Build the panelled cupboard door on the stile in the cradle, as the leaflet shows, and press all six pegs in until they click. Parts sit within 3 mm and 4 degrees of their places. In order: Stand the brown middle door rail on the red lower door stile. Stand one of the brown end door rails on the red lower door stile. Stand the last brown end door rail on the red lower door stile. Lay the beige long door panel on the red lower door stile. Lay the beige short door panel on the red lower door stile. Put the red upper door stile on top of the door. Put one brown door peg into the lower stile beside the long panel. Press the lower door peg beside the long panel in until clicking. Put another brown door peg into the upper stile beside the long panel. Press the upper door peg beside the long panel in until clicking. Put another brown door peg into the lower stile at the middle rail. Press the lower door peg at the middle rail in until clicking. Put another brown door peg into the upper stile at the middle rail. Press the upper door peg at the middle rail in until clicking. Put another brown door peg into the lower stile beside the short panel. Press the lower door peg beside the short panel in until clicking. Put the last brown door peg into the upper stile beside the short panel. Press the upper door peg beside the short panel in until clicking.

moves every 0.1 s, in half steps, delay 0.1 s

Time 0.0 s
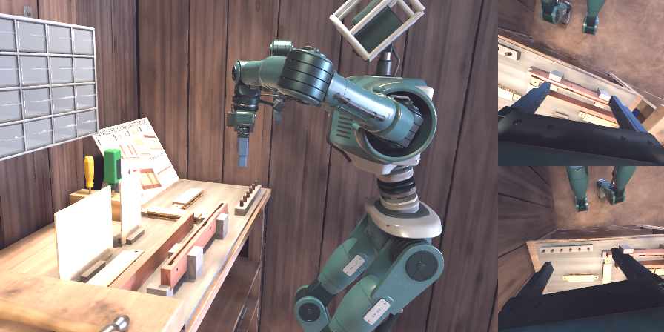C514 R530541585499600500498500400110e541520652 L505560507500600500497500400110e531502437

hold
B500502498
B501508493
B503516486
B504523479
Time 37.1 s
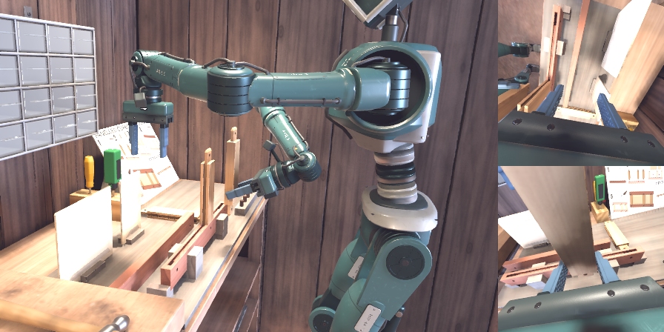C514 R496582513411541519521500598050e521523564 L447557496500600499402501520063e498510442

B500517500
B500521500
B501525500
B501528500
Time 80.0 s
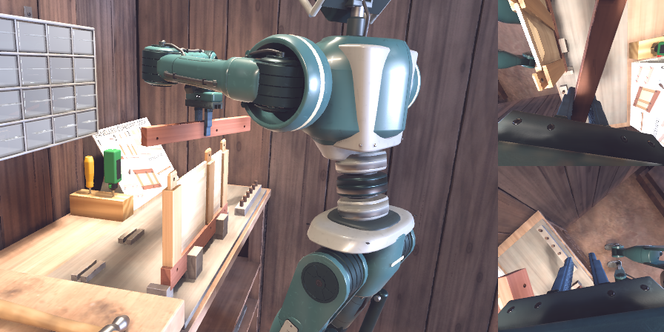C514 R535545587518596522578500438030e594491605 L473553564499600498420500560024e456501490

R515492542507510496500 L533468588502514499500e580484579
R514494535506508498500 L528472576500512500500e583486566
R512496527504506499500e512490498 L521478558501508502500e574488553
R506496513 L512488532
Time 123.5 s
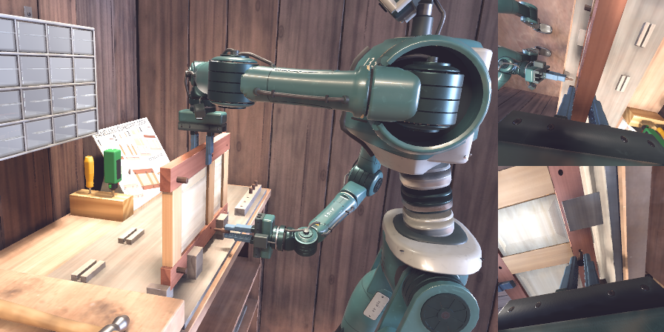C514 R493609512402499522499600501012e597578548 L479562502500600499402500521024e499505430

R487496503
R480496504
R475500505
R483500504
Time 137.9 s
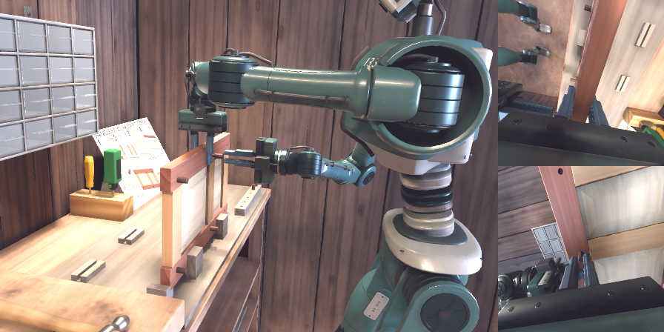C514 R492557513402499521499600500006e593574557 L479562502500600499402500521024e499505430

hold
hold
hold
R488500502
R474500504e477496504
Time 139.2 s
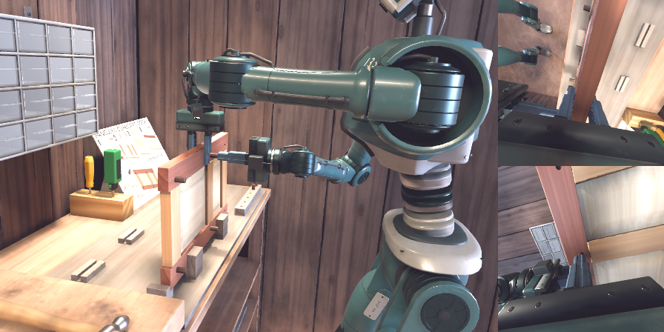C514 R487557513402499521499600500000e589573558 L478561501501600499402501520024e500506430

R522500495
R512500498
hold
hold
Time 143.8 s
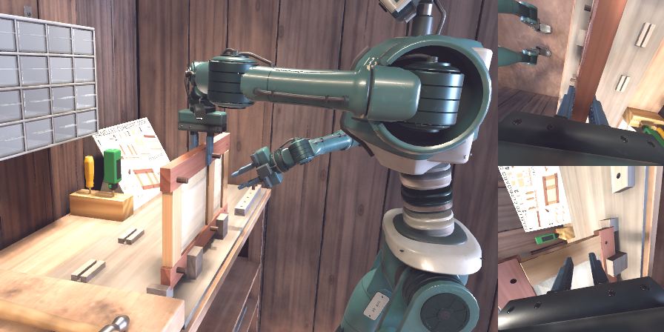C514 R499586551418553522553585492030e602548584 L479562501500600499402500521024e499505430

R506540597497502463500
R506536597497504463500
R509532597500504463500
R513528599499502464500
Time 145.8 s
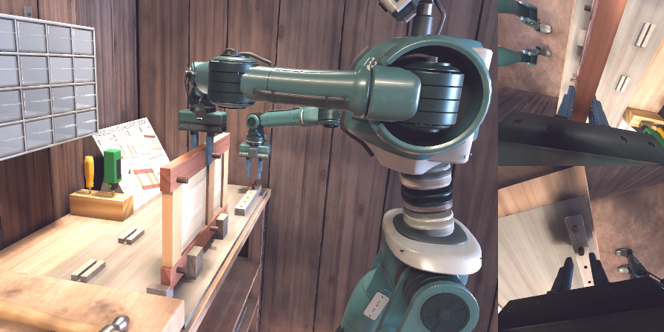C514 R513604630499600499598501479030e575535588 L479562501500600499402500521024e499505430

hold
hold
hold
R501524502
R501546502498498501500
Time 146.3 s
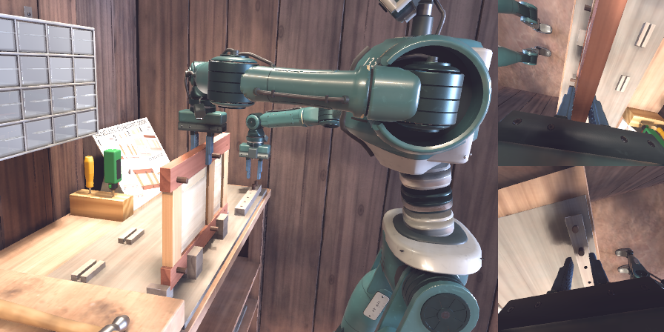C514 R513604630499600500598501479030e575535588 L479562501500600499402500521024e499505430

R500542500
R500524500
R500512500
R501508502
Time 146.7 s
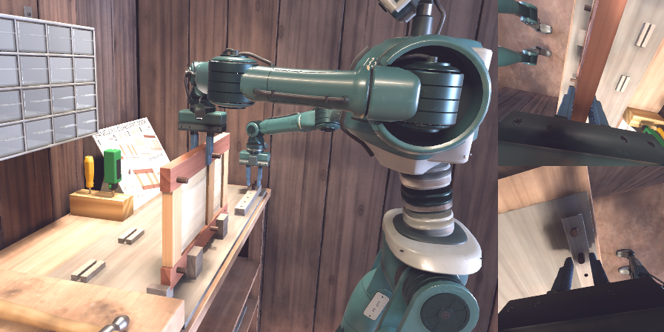C514 R513612630498600499598501480030e572538586 L479562501500600499402500521024e499505430

hold
hold
R499500498500500500470
hold
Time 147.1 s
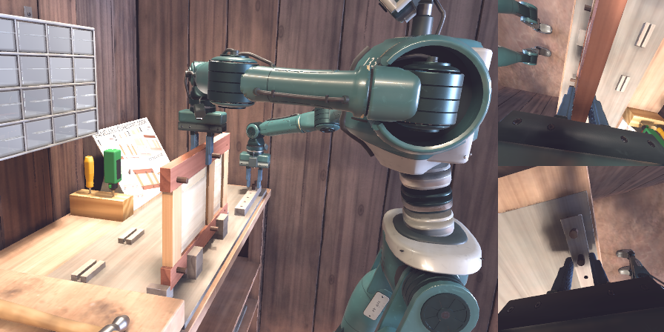C514 R513613630498600499598501480030e571538586 L479562501500600499402500521024e499505430

hold
hold
hold
hold
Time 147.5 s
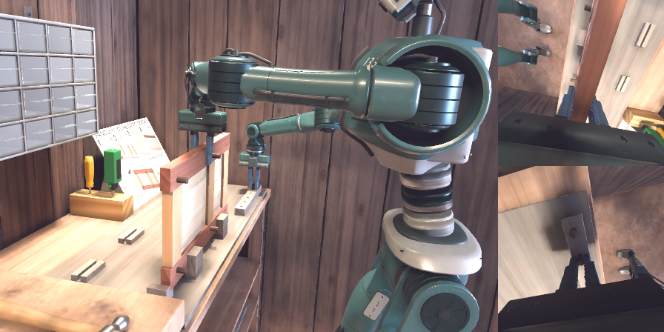C514 R513613630498600499598501480012e572538586 L479562501500600499402500521024e499505430

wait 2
R500464500
R497432497503500503500
R491440474506502510500
R482468445510504518500
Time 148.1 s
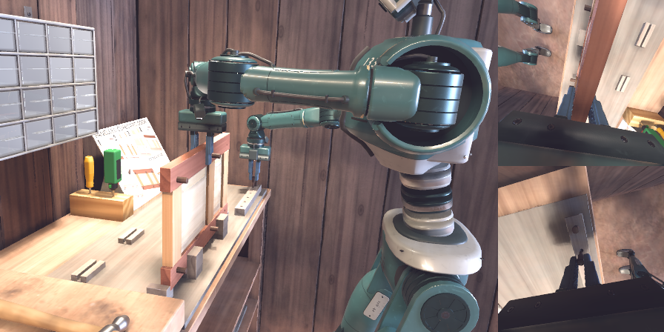C514 R513604629496600501598504480012e576535588 L479562501500600499402500521024e499505430

R475490424514506522500
R471504414515506524500e553482513
R473514407516504525500
R476514407516502528500
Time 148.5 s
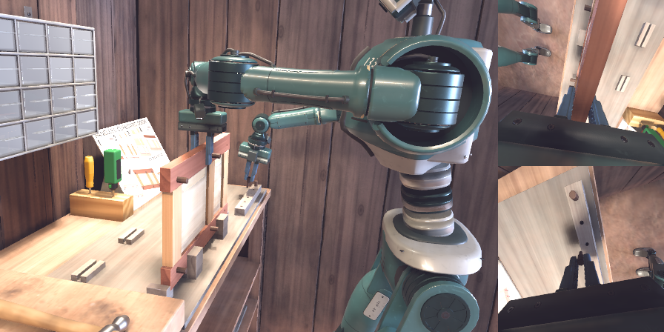C514 R508602613481597513595522477012e590532592 L479562501500600499402500521024e499506430

R482512411513502531500
R485508418512502532500
R490506427512500532500
R494504431510498533500
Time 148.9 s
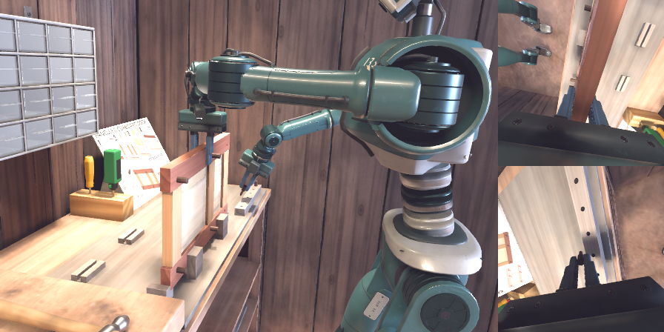C514 R504604595460589523587545479012e596531593 L479562501500600499402500521024e499506430

R497502434511496535500
R499500438511496535500
R501500439509496535500
R502502441506496535500
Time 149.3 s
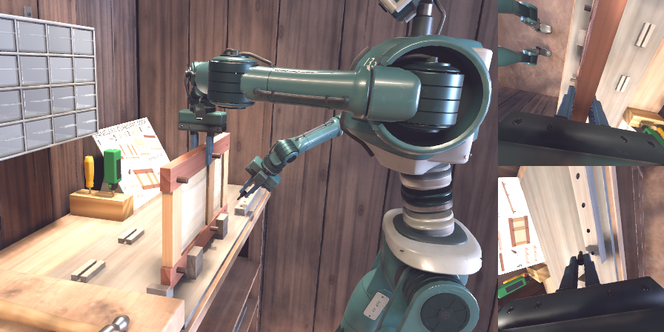C514 R504605581439573529573567486012e602533591 L479562501500600499402500521024e499506430

R503504442506494535500
R506506442507494536500
R509506443507494536500
R510506441504494536500
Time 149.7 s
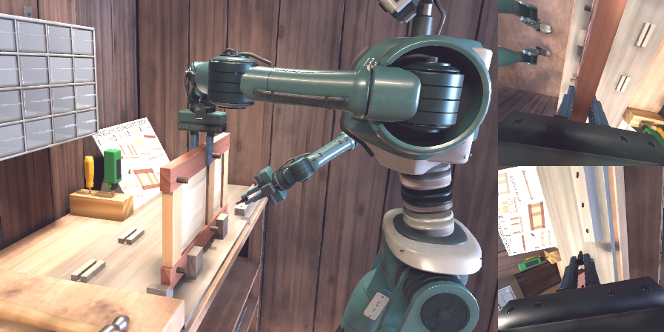C514 R506606568421554529554584491012e608542587 L479562501500600499402500521024e499506430

R510508444503492534500
R511510446503492534500
R510508450504492536500
R505508454504492536500
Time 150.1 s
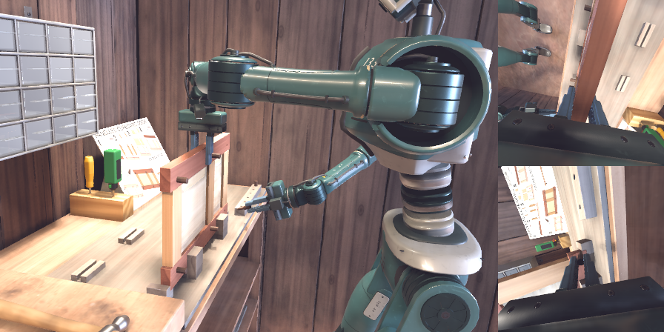C514 R508608556409532525532595495012e616554577 L479562501500600499402500521024e499506430

R496506459504494536500
R484504466504494536500
R475500477503494529500
R468498493503496519500
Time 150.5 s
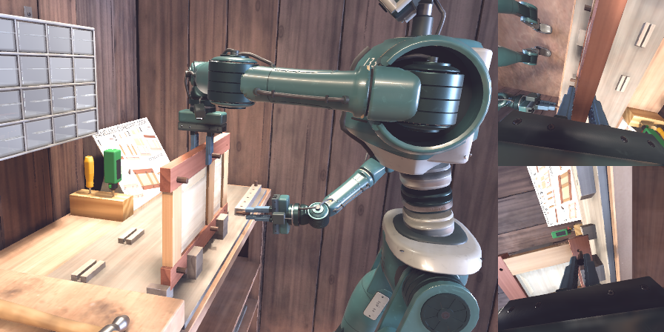C514 R507609548403506522506600499012e617564567 L479562501500600499402500521024e499506430

R472498501502498512500
R483498501501500504500
R494500502
hold
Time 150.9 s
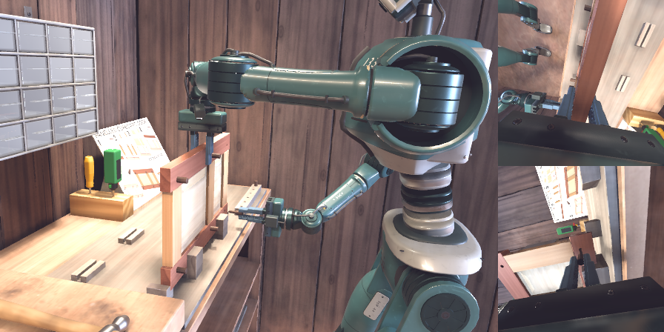C514 R502609548402499521499600501012e612567564 L479562501500600499402500521024e499506430

hold
R497500500
R491498502
R484496503
R477498507
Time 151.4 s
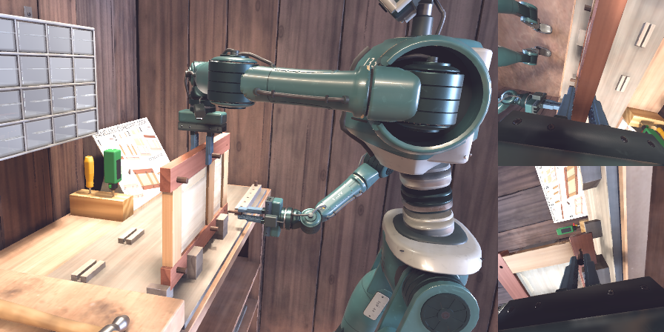C514 R501609548402499521499600501012e612567564 L479562501500600499402500521024e499506430

R474500506
R483500504499502498500
hold
R497498500500500500500
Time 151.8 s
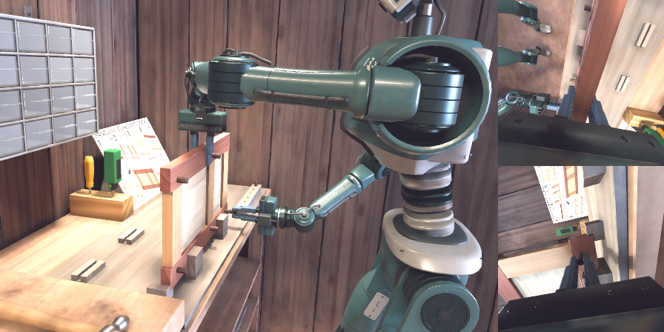C514 R497608549402500521500600500012e609569563 L479562501500600499402500521024e499506430

hold
hold
R490498503
R483500504
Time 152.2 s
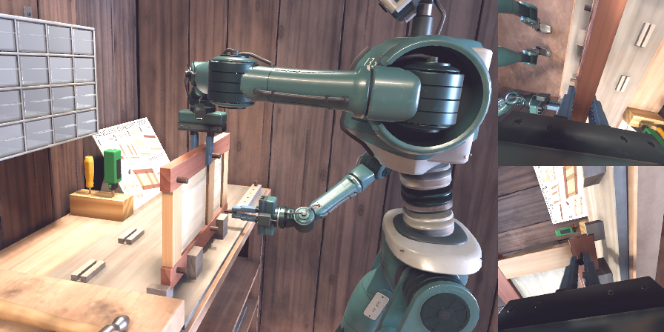C514 R497608549402500521500600500012e609569563 L479562501500600499402500521024e499506430

R478500505
R480500504500502500512
R483498504500500500500
hold
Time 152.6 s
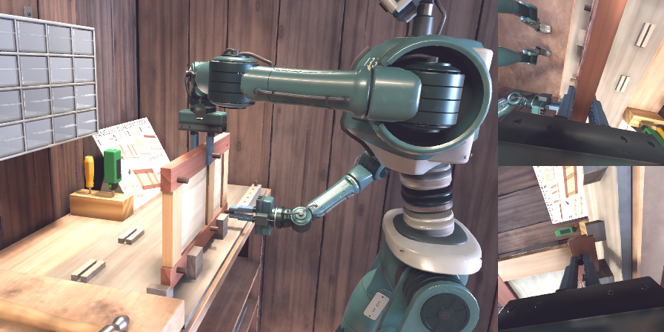C514 R494609549402500522500600500012e608569563 L479562501500600500402500521024e499506430

hold
hold
hold
hold
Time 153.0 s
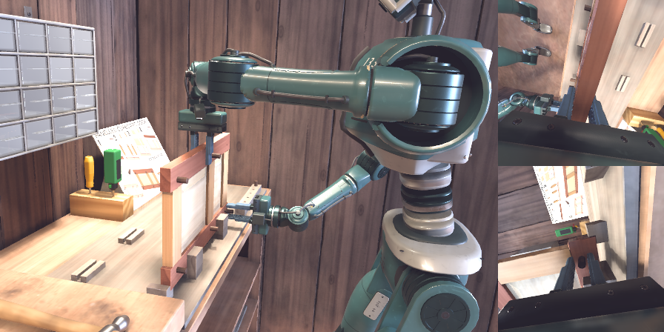C514 R492608550402500521500600500024e606569563 L479562501500600499402500521024e499506430

R522502495
R541500489500500500476
R532500491
hold
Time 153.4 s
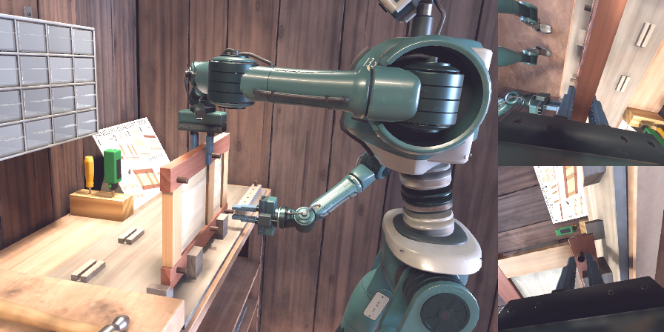C514 R498608548402500521500600500015e609569563 L479562501500600499402500521024e499506430

hold
hold
R500500500
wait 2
R490500503
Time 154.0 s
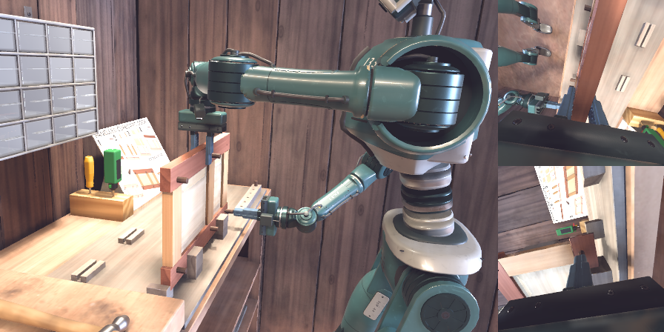C514 R498608548402500521500600500000e610568564 L479562501500600499402500521024e499506430

R478502505
R474502506
R470500507
R475500508
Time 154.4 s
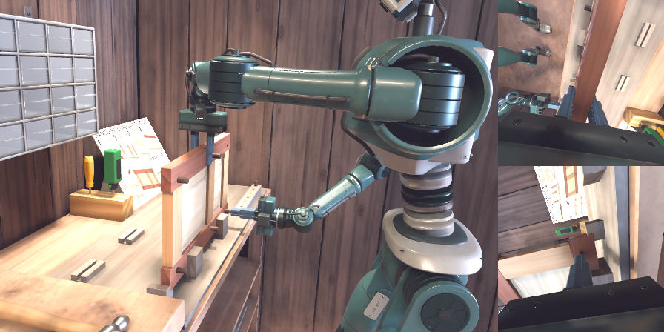C514 R496608549402499521500600500000e609569563 L479562501499600500402500521024e499506430

hold
hold
R497498503
R513498500500500500530
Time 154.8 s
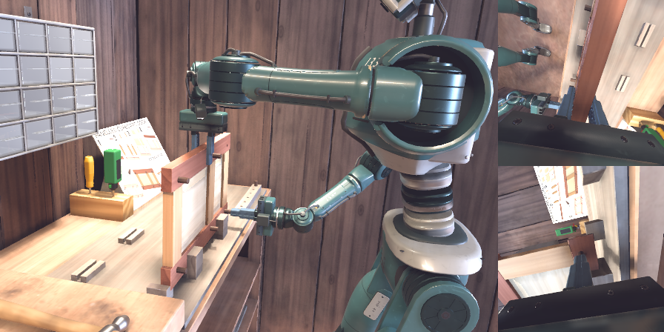C514 R496609549402499521499600500000e608569563 L479562501499600500402499521024e499506430

R517500499
R513500497
hold
hold
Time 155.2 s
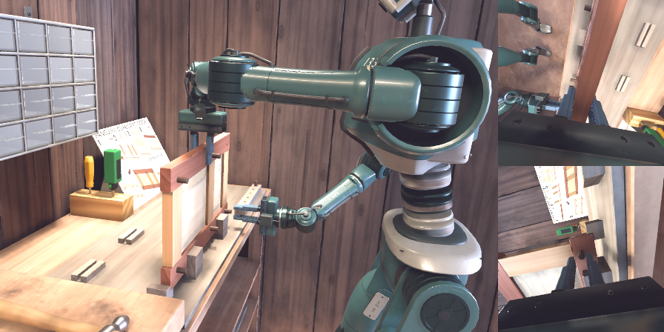C514 R498608548402499521499600500025e610568564 L479562501500600499402500521024e499506430

hold
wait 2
R515500511500504487500
R525500523499506474500
R518498540497506469500
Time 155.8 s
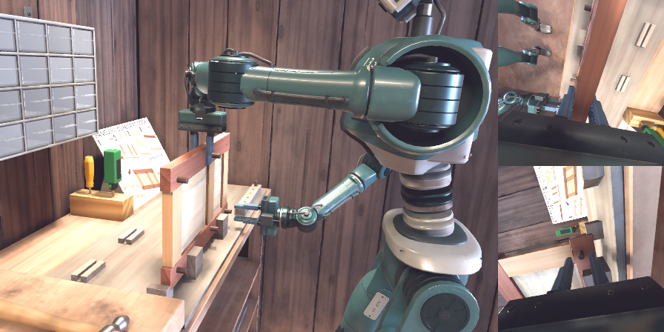C514 R499609549403503522503600500030e612567564 L479562501500600499402500521024e499505430

R503498556498508467500e508464540
R493496566500508466500
R490494569499508464500
R490494569499508464500
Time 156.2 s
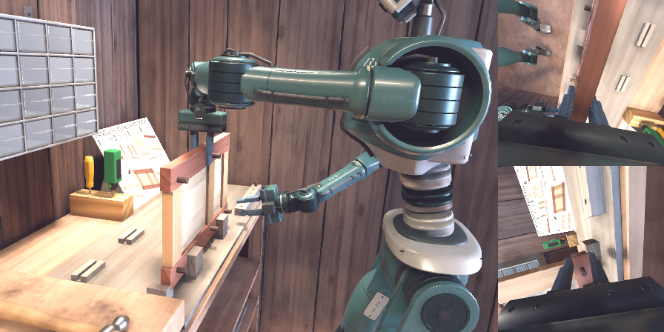C514 R501608560407526527527596498030e614560572 L479562501500600499402500521024e499506430

R493496572499508464500
R494498573499508464500
R497498574500508466500
R500498574501508465500
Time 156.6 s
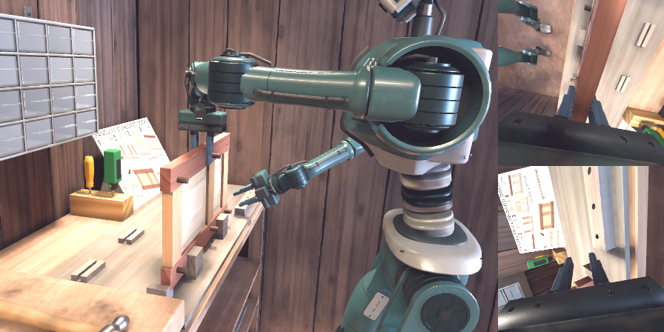C514 R499606575419549532550586495030e608548584 L479562501500600499402500521024e499506430

R503498574501508465500
R504498576501508465500
R507498576503508463500
R509496576500506463500
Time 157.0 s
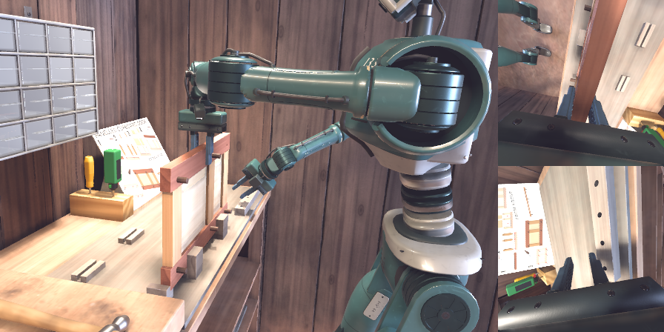C514 R499606591436567537570571493030e601538590 L479562501500600499402500521024e499506430

R512496576499506464500
R518492579496506464500
R521490580493506464500
R526488583490504467500
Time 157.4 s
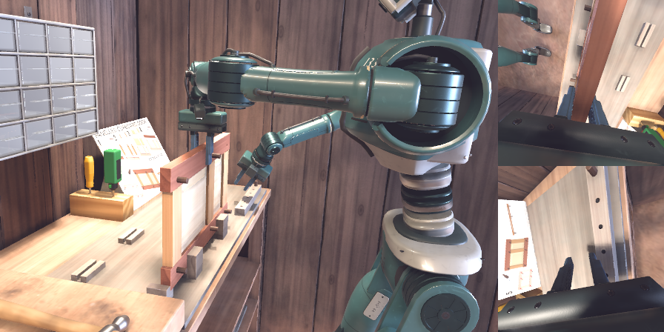C514 R502604608458582539586550489030e596533592 L479562501500600499402500521024e499506430

R530486582488504468500
R534482584486504468500
R536482582484504469500
R537488581484504469500
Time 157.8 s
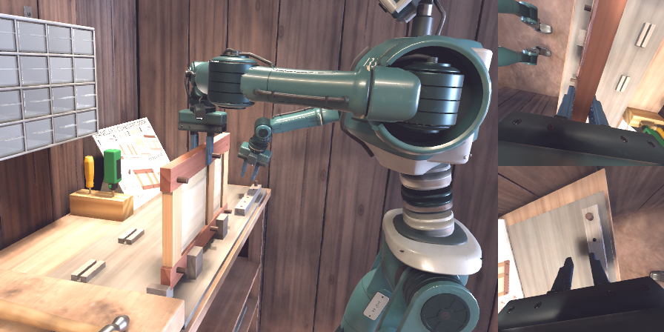C514 R508601626480593531595526483030e590531592 L479562501500600499402500521024e499506430

R534496574485502470500
R526510552489502478500
R516522528494502484500
R508520512
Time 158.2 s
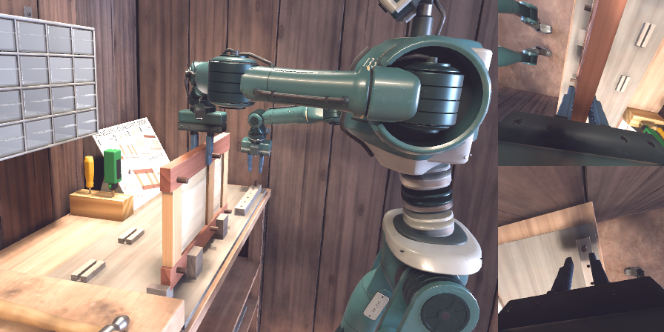C514 R515600641500598520598505479030e578533590 L479562501500600499402500521024e499506430

R502510506
R503504503
hold
hold
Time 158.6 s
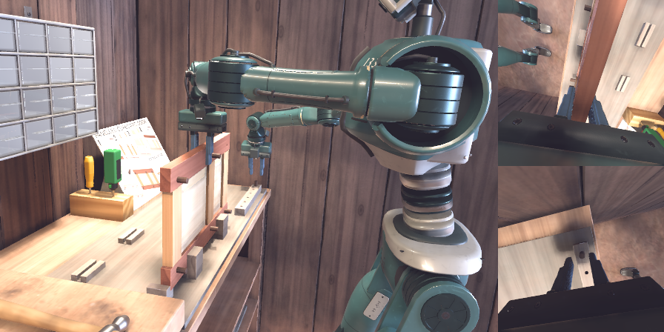C514 R516603642503598520598501479030e574534588 L479562501500600499402500521024e499506430

R501528502
R503550503
R501546502
R500526500
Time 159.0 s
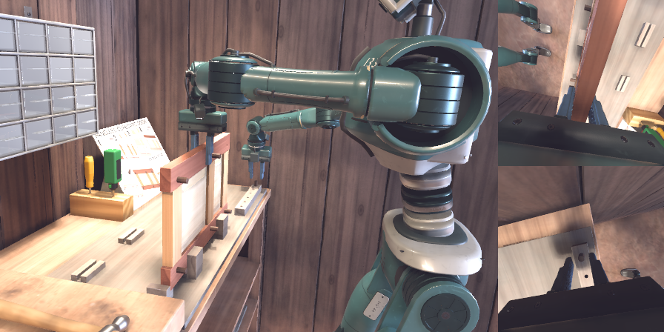C514 R516609643503598520598501479030e572536587 L479562501500600499402500521024e499506430

R500514500
R498508501
hold
hold
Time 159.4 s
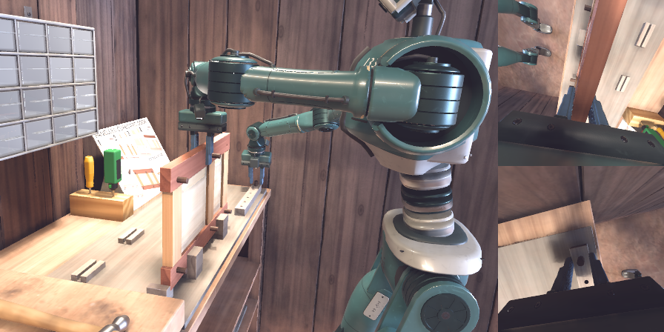C514 R516613643503598520598501479030e570538585 L479562501500600499402500521024e499506430

hold
R500500500500500500470
hold
hold
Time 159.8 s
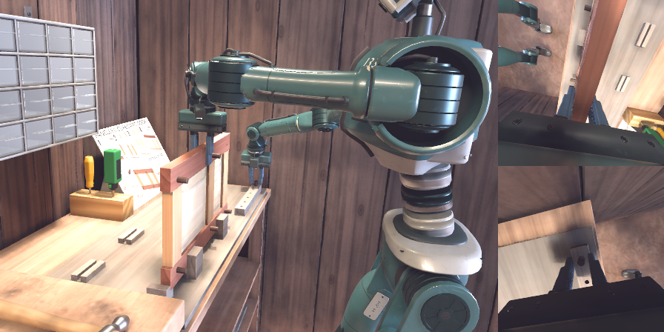C514 R516613643503598520598501479022e570538585 L479562501500600499402500521024e499506430

hold
hold
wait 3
R500462500
R497428497501500504500
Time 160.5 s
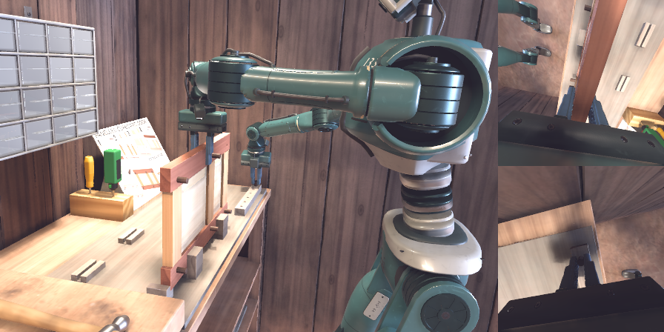C514 R516613643503598520598501479012e570538585 L479562501500600499402500521024e499506430

R486420486504500517500
R471434469508500528500
R457450450510500533500
R446466433511500535500
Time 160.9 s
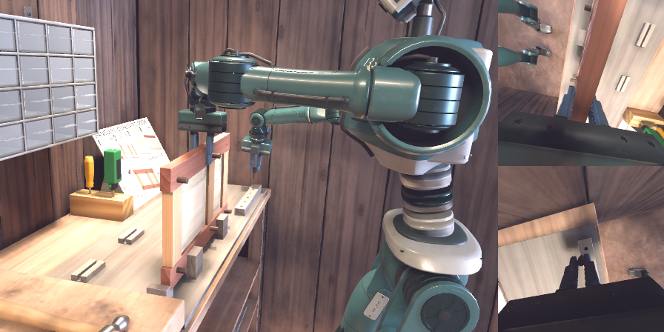C514 R513598640492597524597513479012e583532591 L479562501500600499402500521024e499506430

R441478421511500535500e539480509
R442484416510498536500
R450484414510498536500
R459482414510500536500
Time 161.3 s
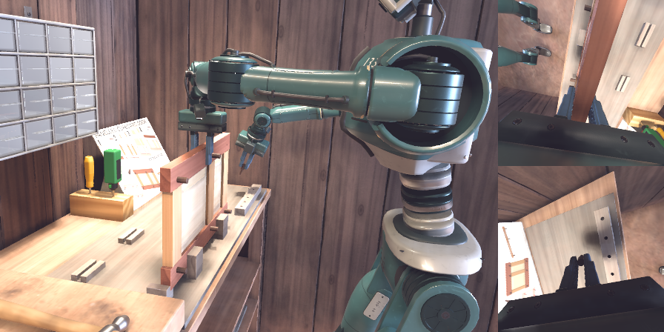C514 R501591624468589532590539481012e592528594 L479562501500600499402500521024e499506430

R467478418509500535500
R474474420509500535500
R481472419509498535500
R487470419507498536500
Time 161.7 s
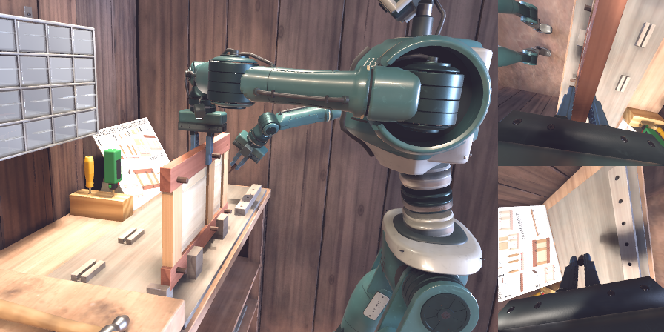C514 R494587606446575539577562485012e597527594 L479562501500600499402500521024e499506430

R495466420506498537500
R502462419506498537500
R508460420508498538500
R514460417507500536500
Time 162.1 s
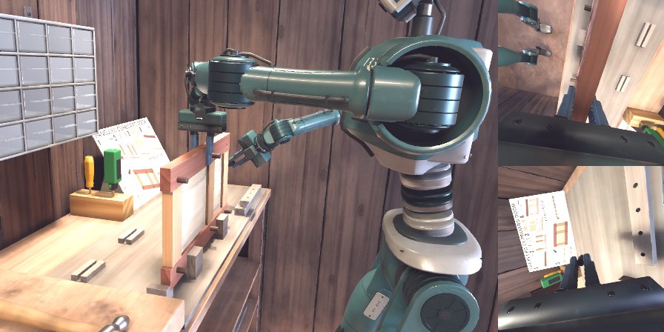C514 R494579588428556541558581490012e600528593 L479562501500600499402500521024e499506430

R519458418506498537500
R524454417506498537500
R528454416506498537500
R530452414506498537500
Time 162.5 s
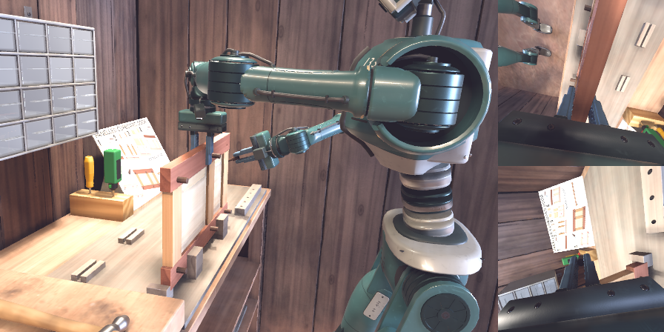C514 R498570570415533542534594495012e603534591 L479562501500600499402500521024e499506430

R530452414507498536500
R525454421507498536500
R508466441505498527500
R491478465504498517500
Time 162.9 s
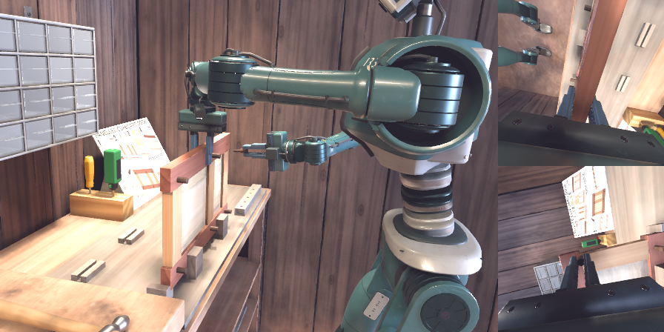C514 R504560552409507542507600499012e606547584 L479562501500600499402500521024e499506430

R486490486e484516490
R489498496
R494500502500500500500
R498502501
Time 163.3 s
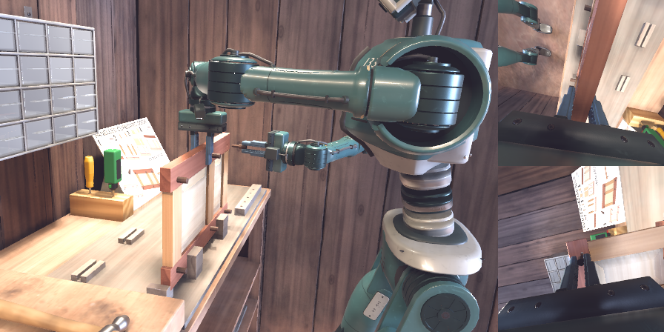C514 R503557548409499541500600501012e603552581 L479562501500600499402500521024e499506430

hold
hold
hold
R490500501
R480498501
